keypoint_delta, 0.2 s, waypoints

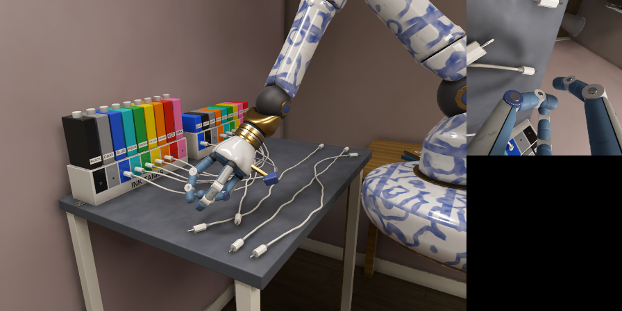R -73 293 607, -61 68 -40, -57 -73 -38, 22, tips 0 12 127, 20 11 147, -20 11 147. Base. Camera 352, -1 31 95, 100 4 0

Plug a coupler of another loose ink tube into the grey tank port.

R500500500502504502497498498t500500502i500500500m500500500 B500500500
